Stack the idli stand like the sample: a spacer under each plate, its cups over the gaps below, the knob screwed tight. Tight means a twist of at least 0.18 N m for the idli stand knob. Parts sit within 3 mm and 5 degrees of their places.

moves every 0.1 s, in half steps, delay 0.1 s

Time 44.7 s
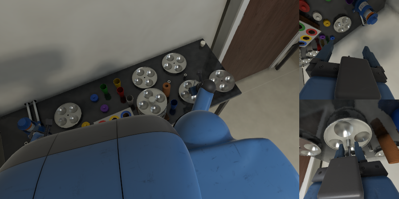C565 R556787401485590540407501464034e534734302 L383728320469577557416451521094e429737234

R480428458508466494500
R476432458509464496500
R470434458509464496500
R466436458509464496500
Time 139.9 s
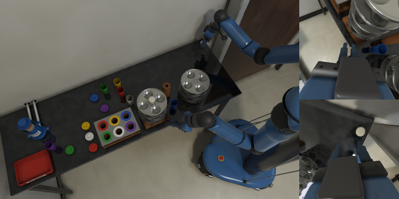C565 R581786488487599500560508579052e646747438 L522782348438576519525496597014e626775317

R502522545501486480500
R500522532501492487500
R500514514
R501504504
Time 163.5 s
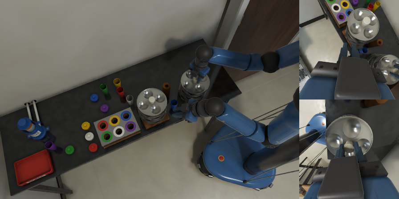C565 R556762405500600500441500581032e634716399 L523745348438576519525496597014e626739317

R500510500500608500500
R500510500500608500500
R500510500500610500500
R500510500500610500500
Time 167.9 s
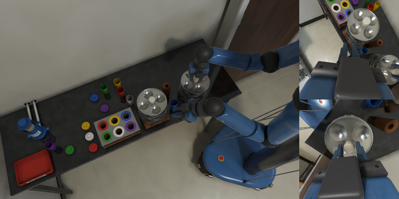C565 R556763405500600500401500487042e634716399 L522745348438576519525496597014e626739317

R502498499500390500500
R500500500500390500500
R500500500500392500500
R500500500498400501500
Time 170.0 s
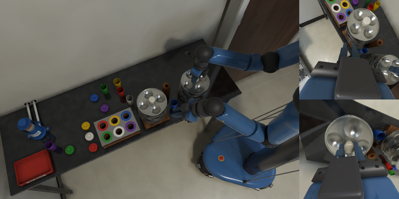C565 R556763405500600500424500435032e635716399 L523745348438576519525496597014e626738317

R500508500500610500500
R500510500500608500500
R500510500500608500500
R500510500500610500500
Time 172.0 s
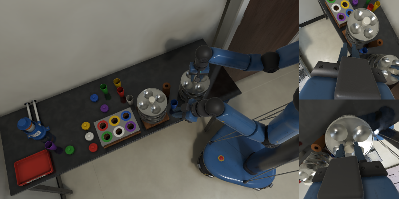C565 R556763405500600500593500463032e634716399 L523745348438576519525496597014e626739317

R500506500500608500500
R500504500500608500500
R500502500500610500500
R500502500500602500510
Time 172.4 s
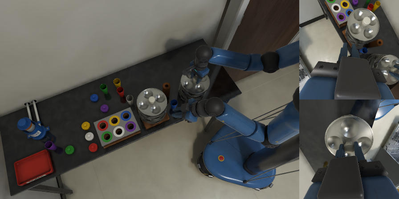C565 R556763405500600500546500411032e634716399 L522745348438576519525496597014e626739317

R500502500500564500500
R500502500500524500500
hold
hold
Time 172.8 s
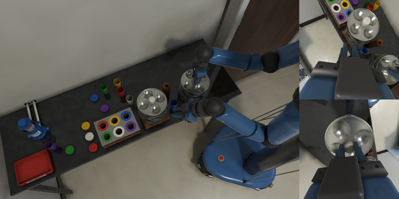C565 R556763405500600500518500402042e635716399 L522745348438576519525496597014e626739317

hold
R500498500500492500500
R500498500500454500500
R500498500500412500500
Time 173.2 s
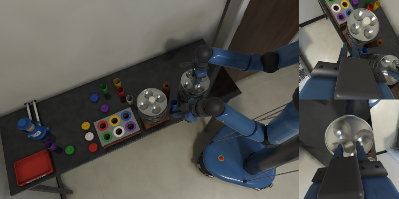C565 R556763405500600500533500405042e634716399 L522745348438576519525496597014e626739317

R500500500500394500500
R500500500500392500500
R500500500500392500500
R502500499500392500500
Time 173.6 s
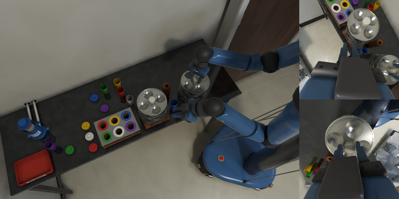C565 R556763405500600500591500458042e634716399 L522745348438576519525496597014e626739317

R502500499500392500500
R500500500500392500500
R500498500500392500500
R500498500500390500500
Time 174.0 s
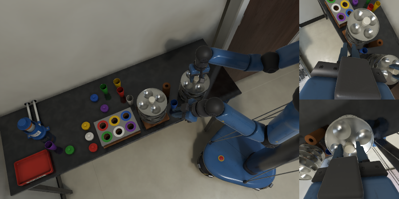C565 R556763404500600500592500538042e635716399 L522745348438576519525496597014e626739317

R500500500500392500500
R500500500500392500500
R501500502500392500500
R501500502499390498500
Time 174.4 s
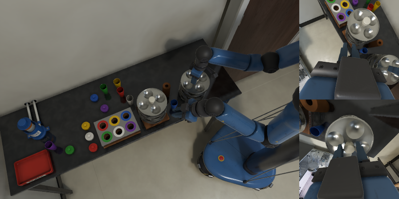C565 R556763405500600500535500594042e635716399 L522745348438576519525496597014e626739317

R500500500500392500500
R500498500500392500500
R502500499500390500500
R500500500500390500500
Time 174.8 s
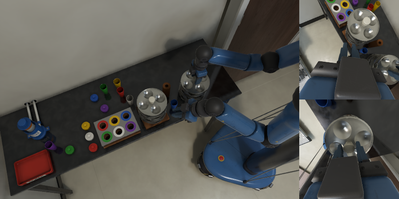C565 R556763405500600500455500589042e635716399 L522745348438576519525496597014e626739317

R500500500500392500500
R500498500500392500500
R502500499500392500500
R500500500500392500500
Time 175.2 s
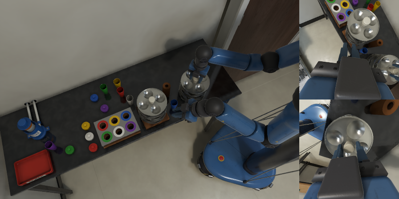C565 R556763405500600500402500518042e635716399 L522745348438576519525496597014e626739317

R500500500500390500500
R500498500501392502500
R502500499501392502500
R502500499500392500500
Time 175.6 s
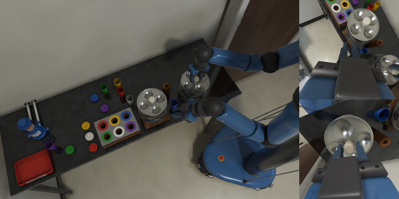C565 R556763405500600500414500448042e635716399 L522745348438576519525496597014e626739317

R500500500500392500500
R500498500500398500500
R500500500500436500500
R500500500500478500500
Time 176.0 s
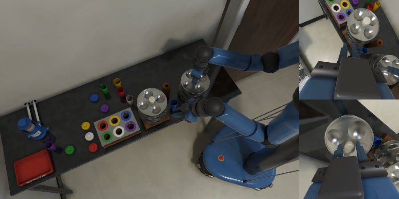C565 R556763405500600500466500406042e635716399 L522745348438576519525496597014e626739317

hold
R500498500500500500460
R500498500500500500460
R500500500500500500460
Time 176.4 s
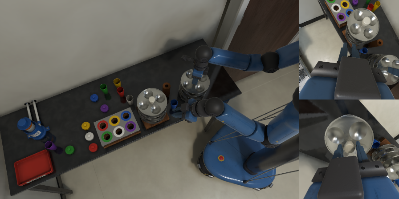C565 R556763405500600500467500405042e635716399 L522745348438576519525496597014e626739317

hold
R500500500500500500490
R500500500500500500490
R500500500500500500490
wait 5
R500502500500544500500
R500504500500588500500
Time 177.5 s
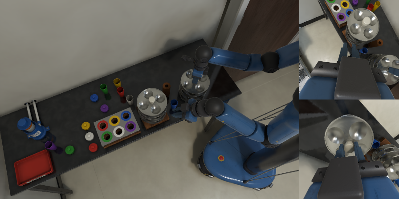C565 R556763405500600500464500407032e635716399 L522745348438576519525496597014e626739317

R500506500500602500500
R500506500500602500500
R500508500500604500500
R500510500500604500500
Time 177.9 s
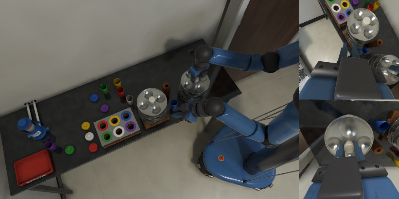C565 R556763405500600500409500458032e634716399 L523745348438576519525496597014e626738317

R500512500500604500500
R500514500500604500500
R500514500500602500500
R500514500500604500500
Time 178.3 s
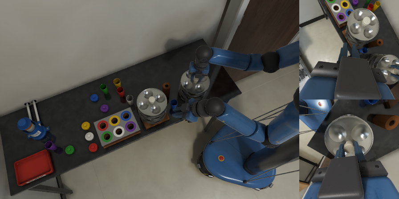C565 R556763405500600500406500533032e634716399 L523745348438576519525496597014e626738317

R500514500500604500500
R500514500500604500500
R500514500500604500500
R500514500500604500500
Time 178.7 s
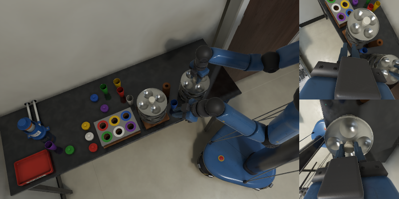C565 R556763405500600500456500590032e634716399 L523745347438576519525496597014e626739317

R500514500500602500500
R500514500500602500500
R498514501500604500500
R498514501500604500500
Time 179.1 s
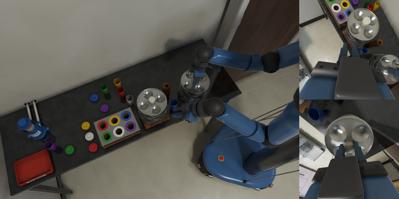C565 R556763404500600500531500595032e634716399 L523745347438576519525496597014e626739317

R498514501500604500500
R498514501500604500500
R498514501500604500500
R498514501500602500500
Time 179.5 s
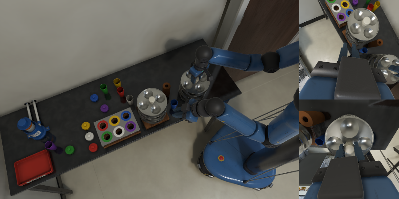C565 R556763404500600500593500537032e634716399 L523745347438576519525496597014e626739317

R500514500500594500500
R500514500500586500500
R501514502500582500500
R501514502500580500500
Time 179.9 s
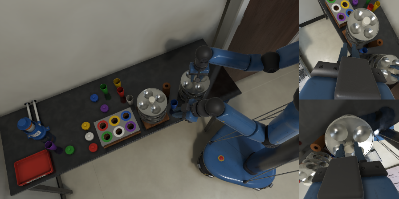C565 R556763404500600500598500479032e634716399 L523745348438576519525496597014e626739317

R501514502500580500500
R501514502500576500500
R501514502500550500500
hold
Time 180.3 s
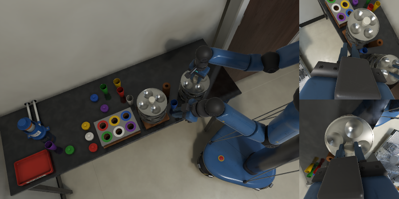C565 R556763404500600500573500432032e635716399 L523745347438576519525496597014e626739317

hold
hold
R501508502499504498518
R501502502
R501500502
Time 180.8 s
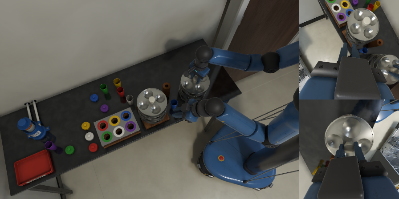C565 R556763404500600500571500429032e635716399 L523745347438576519525496597014e626739317

hold
hold
hold
hold
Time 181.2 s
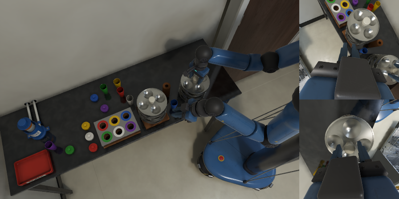C565 R556764405500600500570500428050e635716399 L522745348438576519525496597014e626739317

hold
hold
R504468502501500502505
R511440509502502503500
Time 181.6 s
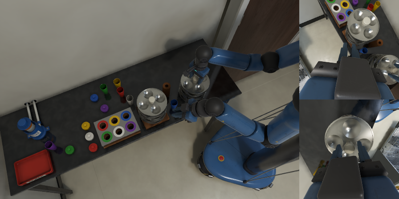C565 R556761405500600500570500428050e635716399 L522745348438576519525496597014e626739317

R534446527507510510500
R561470548511518519500
R577492561513522522500
R581508566513522525500
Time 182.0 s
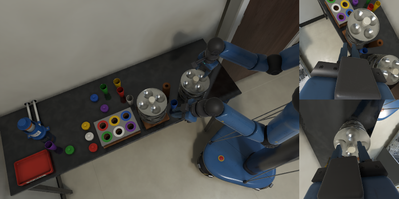C565 R569753415485599509558516420050e648725401 L522745348438576519525496597014e626739317

R579516567513520525500
R578516565513520525500
R578514562511520526500
R579514564511520526500
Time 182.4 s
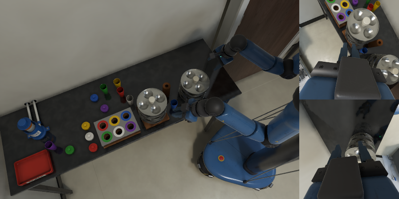C565 R584756428470593519543531415055e672736400 L522745348438576519525496597014e626739317

R579514564510520527500
R579512564508518529500
R578512562507518527500
R573512559507516527500
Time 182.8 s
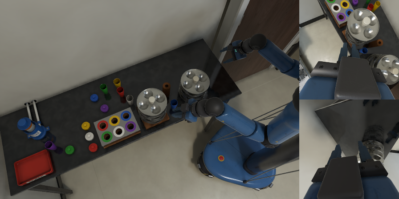C565 R602759442455584530523543413055e696739395 L522745348438576519525496597014e626739317

R561510548506514523500
R545506537504510517500
R524502520
R507500507501502502500
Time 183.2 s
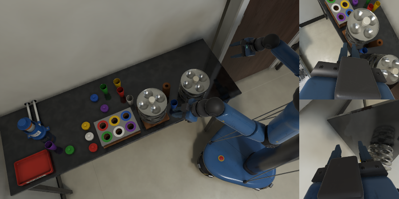C565 R612760450447577535511548413055e707738387 L523745348438576519525496597014e626739317

hold
hold
hold
hold
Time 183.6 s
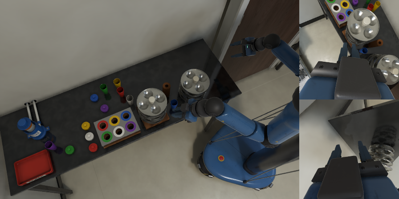C565 R612760451447577536510548413055e707738387 L522745348438576519525496597014e626739317

hold
hold
hold
hold
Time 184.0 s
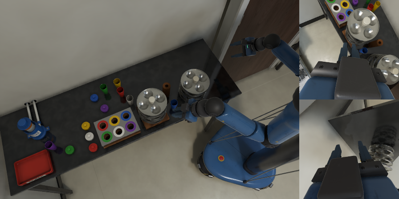C565 R612760450447577536510548413055e707738387 L522745348438576519525496597014e626739317

hold
R500500500
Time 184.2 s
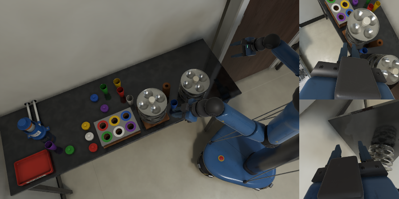C565 R612760450447577536510548413055e707738387 L522745348438576519525496597014e626739317

done
